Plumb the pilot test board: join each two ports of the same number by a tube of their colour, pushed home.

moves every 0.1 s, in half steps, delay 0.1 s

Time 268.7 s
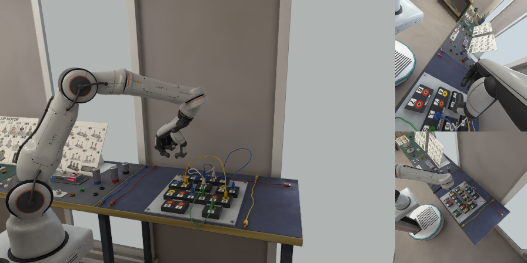C515 R468609538510599512410504544011t525543655i525590657m509562605r486557593l470555585e407523468

R403558508483492516500
R407558507481492517500
R407556507481492517500
R407556507483492516500
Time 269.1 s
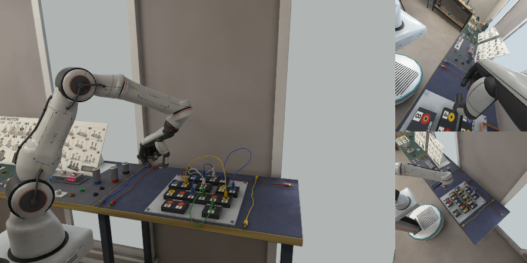C515 R447621539499600499407500537011t525543655i525590657m509562605r486557593l470555585e404523472

R405556506483492516500
R406554504485494516500
R404554502485494516500
R406552502485494514500
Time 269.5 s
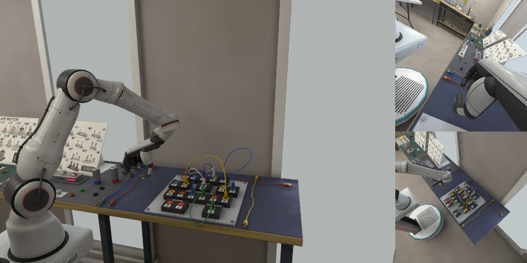C515 R426634540489598486406494533011t525543655i525590657m509562605r486557593l470555585e402524478

R410550503485494514500
R418548501488494511500
R436546501492496508500
R457538500496498507500
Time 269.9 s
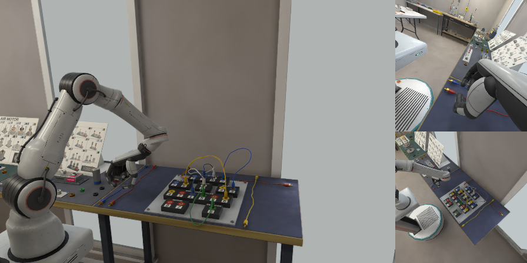C515 R407645540482595474405490529011t525543655i525590657m509562605r486557593l470555585e401527486

R481520498499500504500
hold
R500498498
hold
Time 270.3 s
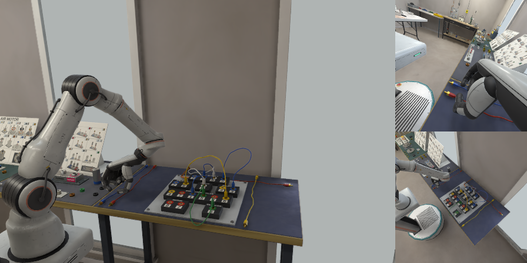C515 R403649540480594472405488529011t525543655i525590657m509562605r486557593l470555585e401529489

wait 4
R501500498
hold
hold
hold
